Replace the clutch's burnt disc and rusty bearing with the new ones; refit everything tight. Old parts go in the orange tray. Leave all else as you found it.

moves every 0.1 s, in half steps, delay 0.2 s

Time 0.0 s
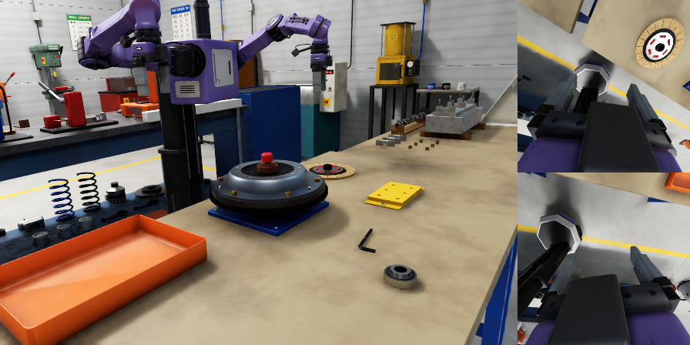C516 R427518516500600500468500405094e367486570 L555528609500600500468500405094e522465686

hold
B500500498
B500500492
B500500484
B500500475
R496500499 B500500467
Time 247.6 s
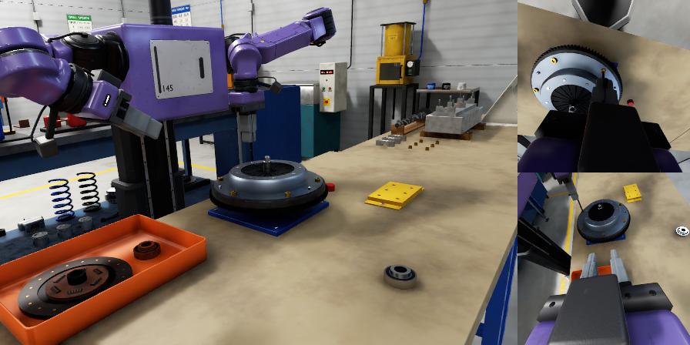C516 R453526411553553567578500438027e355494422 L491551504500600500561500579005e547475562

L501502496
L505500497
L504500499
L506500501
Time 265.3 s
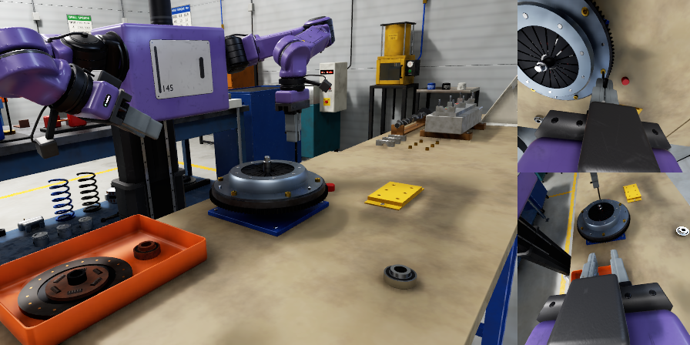C516 R453526411553553567578500438027e355494422 L521551499500600501559499581005e549479576

L498506498
L501506496
L503506496
L504506499
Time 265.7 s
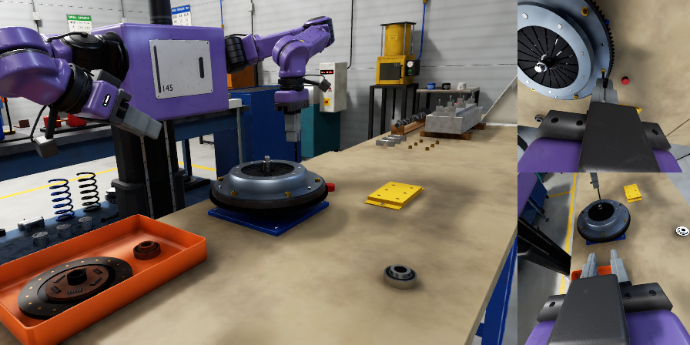C516 R453526411553553567578500438027e355494422 L520551499501600501558499581005e549479575

L506506503
L503506505
L501506506
L499506504
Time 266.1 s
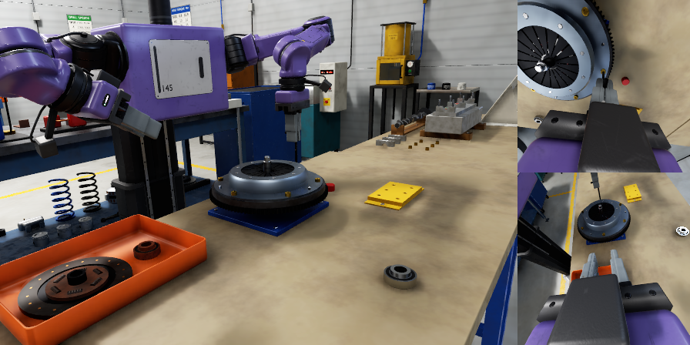C516 R452526411553553567578500438027e355494422 L521551499500600501559500581005e549479576

L498508502
hold
L500510500
hold
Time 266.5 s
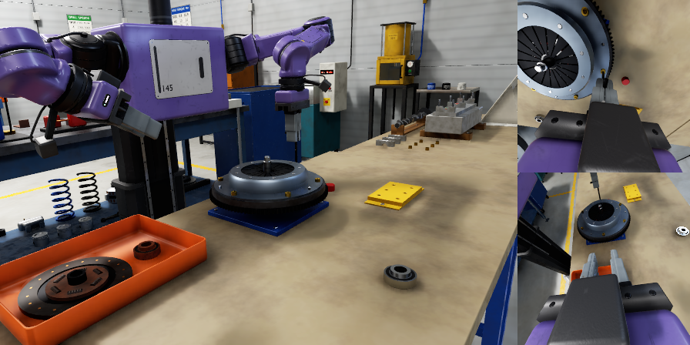C516 R452526411553553567578500438027e355494422 L521551499501600500559500581005e549479576

hold
L502502500e502508502
L500492500
L500482500
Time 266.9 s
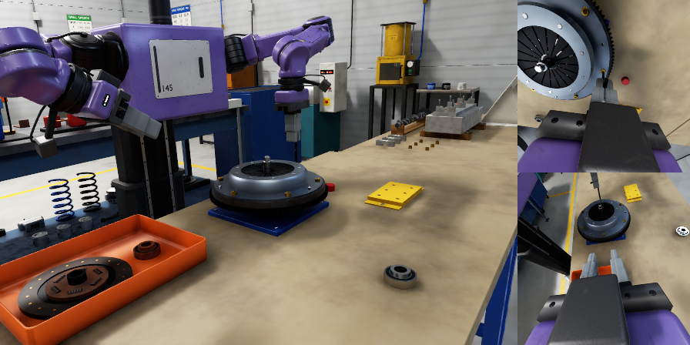C516 R452526411553553567578500438027e355494422 L520551499501600500559499581005e549479576

L500476500
L500480502
hold
hold
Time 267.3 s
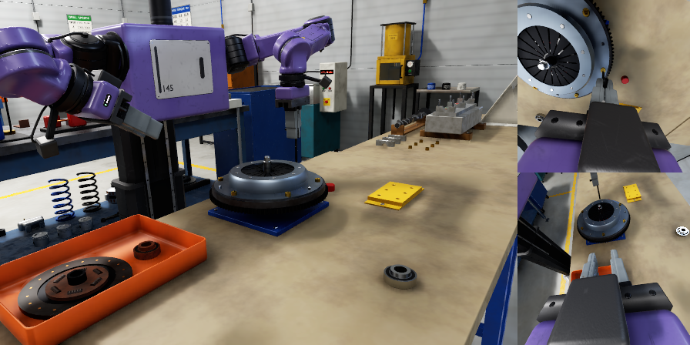C516 R453526411553553567578500438027e355494422 L521548499500600501559499581005e549478576

hold
L500506500
L498512500
L498516500
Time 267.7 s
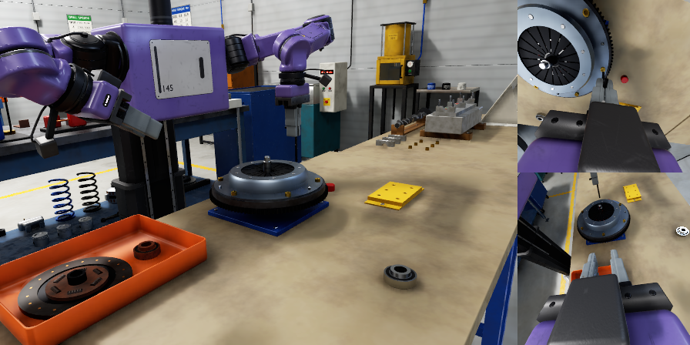C516 R453526411553553567578500438027e355494422 L521548499500600501559499581005e549478577

L500518498500500502500
L500516498
L500512500
L498506502
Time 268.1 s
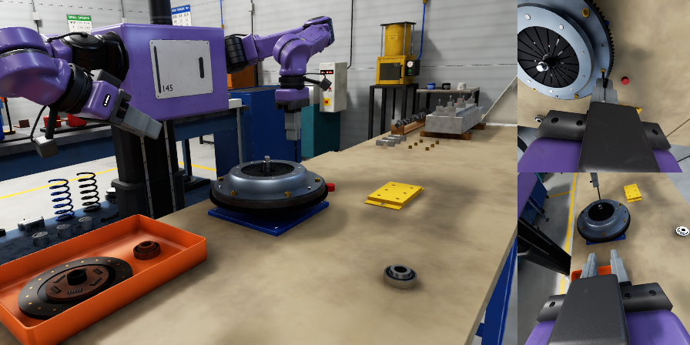C516 R453526411553553567578500438027e355494422 L521551499499600501559500581005e549480576

L498504502
L496502499
L498502498
L501500496
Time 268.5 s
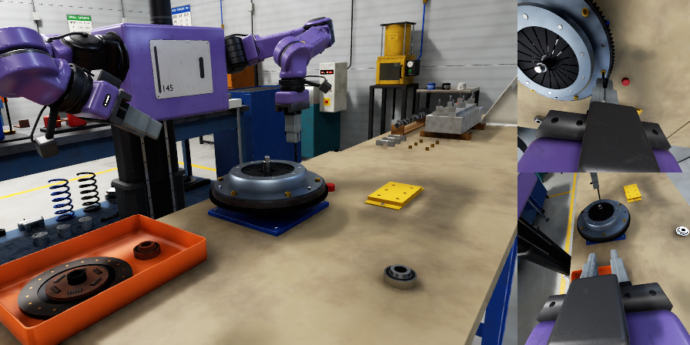C516 R453526411553553567578500438027e355494422 L520552499500600500559500581005e549480576

L503500496
L504500499
L504500501
L503500505
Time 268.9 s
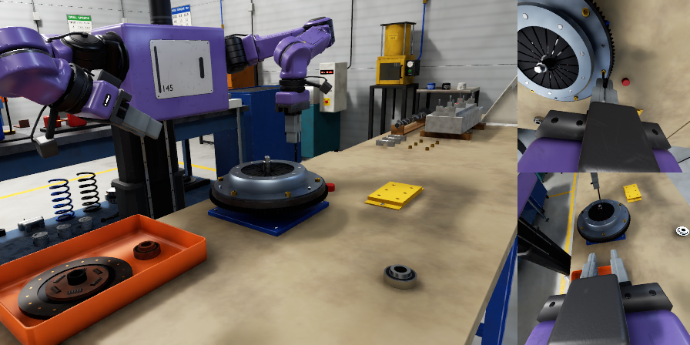C516 R453526411553553567578500438027e355494422 L520552499499600501559499581005e549480575

L501500504
L497502504
L496502501
L498502500
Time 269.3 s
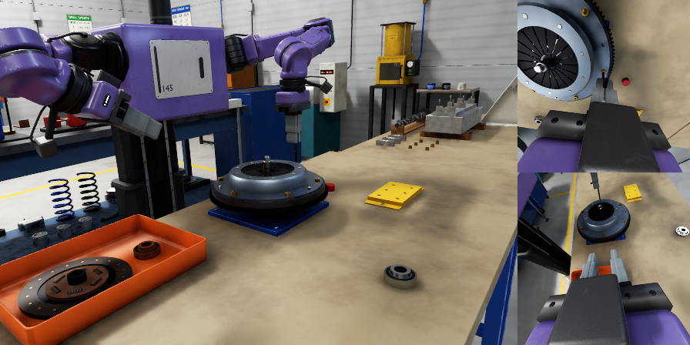C516 R453526411553553567578500438027e355494422 L521552499499600500559501581005e549480576

L500504498
hold
hold
hold
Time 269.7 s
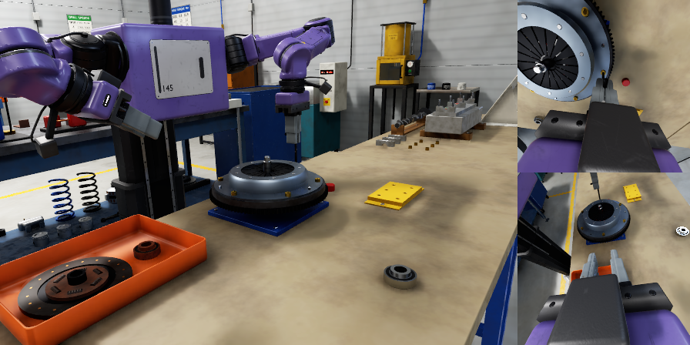C516 R453526411553553567578500438027e355494422 L520553499499600501559500581005e549480576

L502502500500516500500
L502502502500532500500e502514502
L502502502500542500500
L502502502500544500500
L502502502500544500500
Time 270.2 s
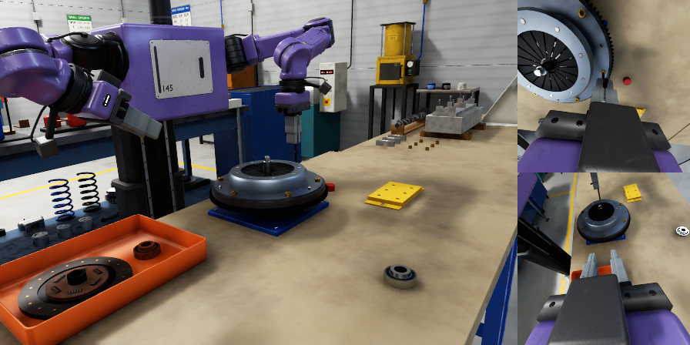C516 R453526411553553567578500438027e355494422 L521553499500600501568500574005e549481576

L502502502500546500500
L502502500500546500500
L502502500500546500500
L502502500500532502500e503518507
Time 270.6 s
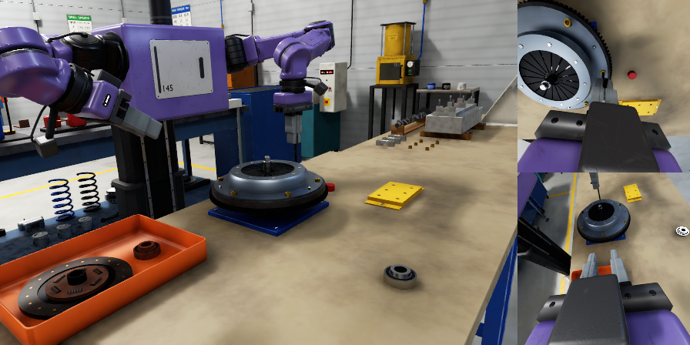C516 R453526411553553567578500438027e355494422 L521553499500600501585499553005e550483576

hold
hold
hold
L500500500500498500500
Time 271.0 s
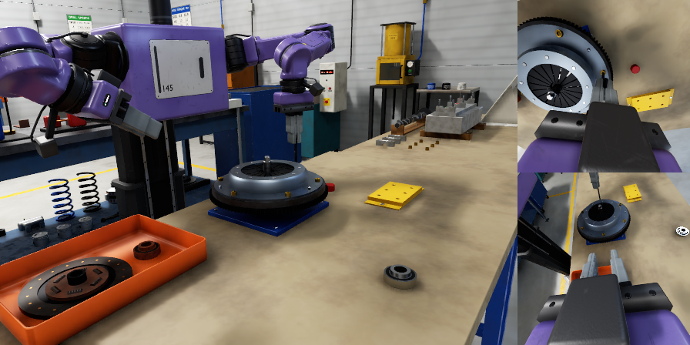C516 R453526411553553567578500438027e355494422 L521553500500600501592500540005e550484577

L500498500500490500500
L500488500
L500474500
L498446500498498500500
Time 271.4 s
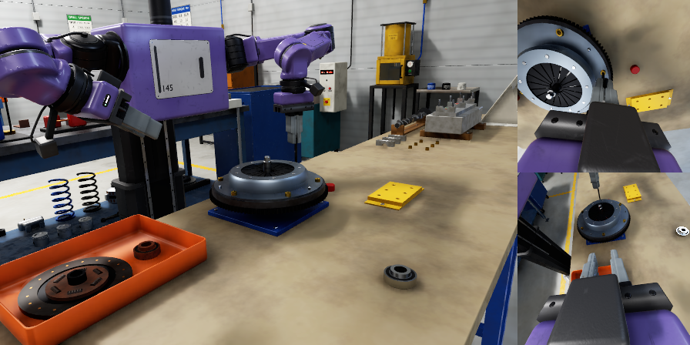C516 R453526411553553567578500438027e355494422 L521553500500600501590500543005e550484577

L496424497
L486416486500496500500
L473422467502492500500
L451446441502484500500e488458427
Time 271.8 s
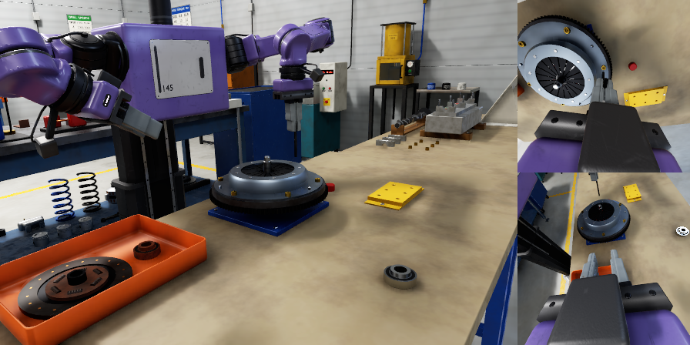C516 R453526411553553567578500438027e355494422 L521542499500600500590500544005e549480578

L433468418500478500500
L419488403500474500500
L412496396498472500500e460472374
L408500393498470500500e450478374
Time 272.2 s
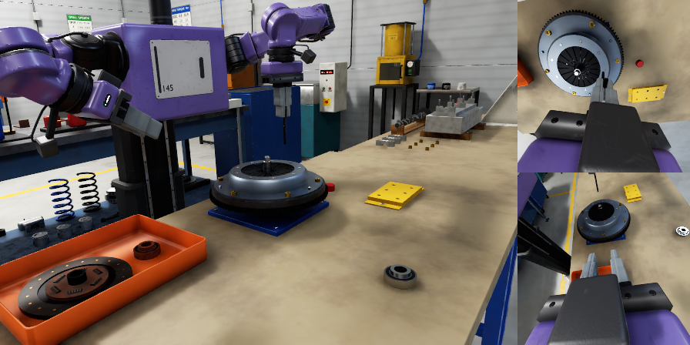C516 R453526411553553567578500438027e355494422 L512533488500600501585499553005e547472567

L406500393498470502500e440484376
L408502393498472502500e430488383
L412506396498472502500e425496392
L426520410498476500500e432508410
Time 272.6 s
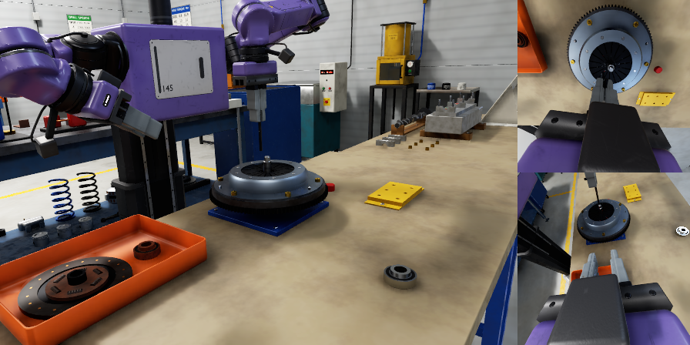C516 R453526411553553567578500438027e355494422 L493533467500600502572499569005e535466538

L443538432498482500500
L467558458498488500500
L485570479
L497562493
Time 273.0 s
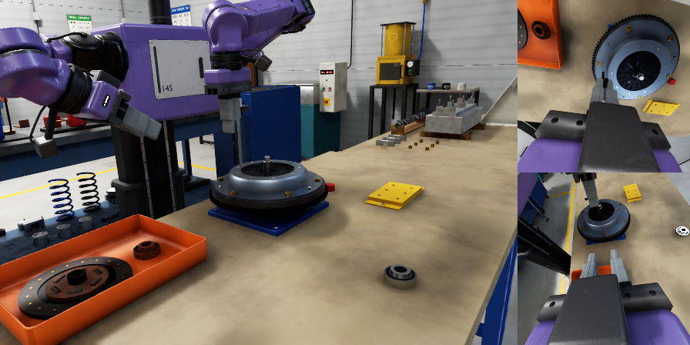C516 R452526411553553567578500438027e355494422 L482539453500600502563499577005e524468524

L500544500
L500522500
hold
hold
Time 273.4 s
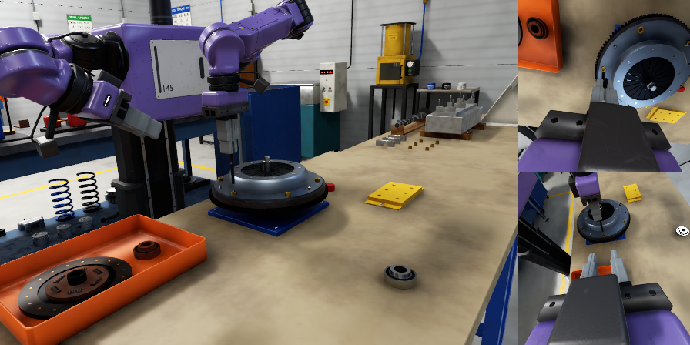C516 R453526411553553567578500438027e355494422 L481547452500600501562500578005e523472522

hold
L502506502
L502512502
L500516502500502500500e506514501
L500516500
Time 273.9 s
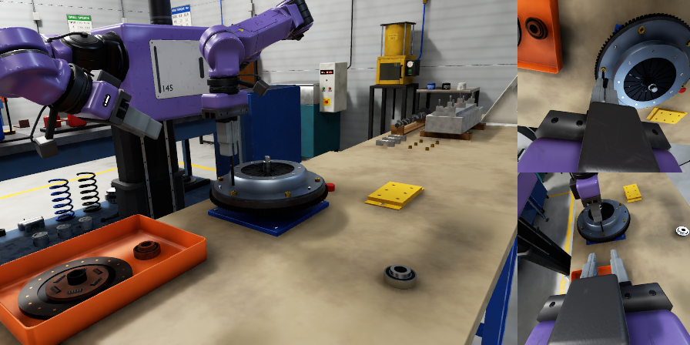C516 R453526411553553567578500438027e355494422 L481548452500600501562499578005e524473522

L500514500
L500510500
L500508500
L500508502
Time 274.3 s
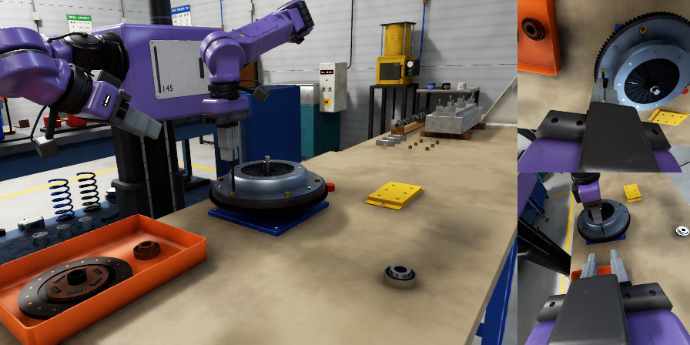C516 R453526411553553567578500438027e355494422 L481551452500600501563499578005e524475521

hold
L500504500
L500502500
hold
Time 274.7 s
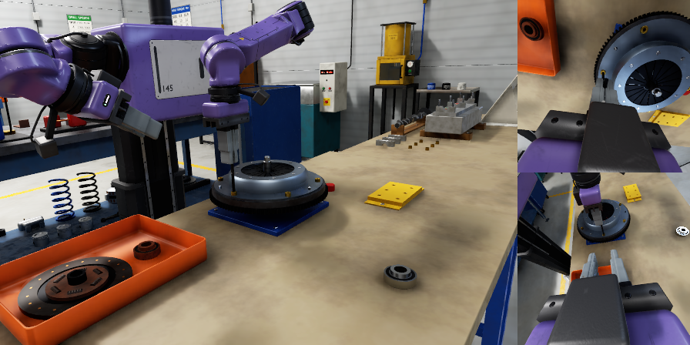C516 R453526411553553567578500438027e355494422 L481553452500600501563500578005e524475521

hold
L502500502500516500500
L502500502500532502500
L502500502500542502500
L502500502500544500500
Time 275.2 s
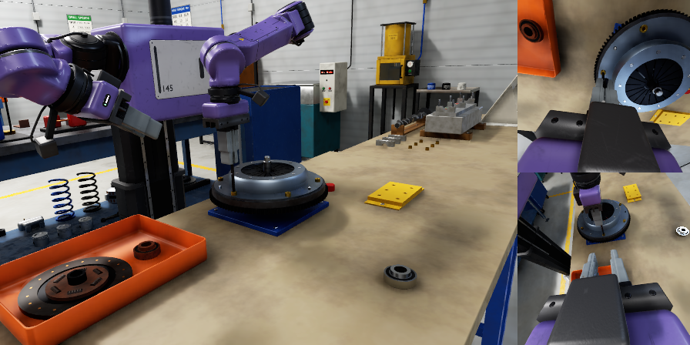C516 R453526411553553567578500438027e355494422 L481553452500600501569500572005e524476521

L502502502500544500500e508520501
L502502502500546500500
L502500502500546500500
L502500502500546502500
